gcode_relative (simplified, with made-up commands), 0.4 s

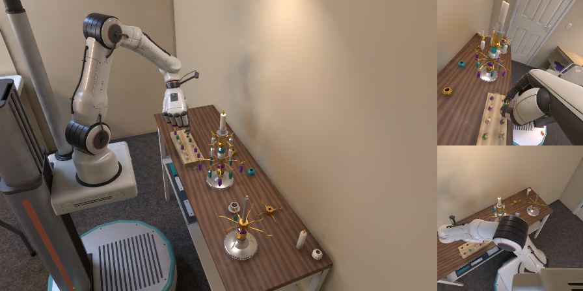R 463 184 161, 19 -2 -98, -31 -95 -4, 0, tips 29 51 177, 30 83 178, 8 57 91, -14 54 84, -30 54 77. Base. Camera 170 -952 945, 30 74 -60, 93 -36 3

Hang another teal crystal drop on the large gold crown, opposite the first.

G91 G1 X-9.5 Y-96.5 Z18.4 A2.6 B1.2 C8.1 S0.6
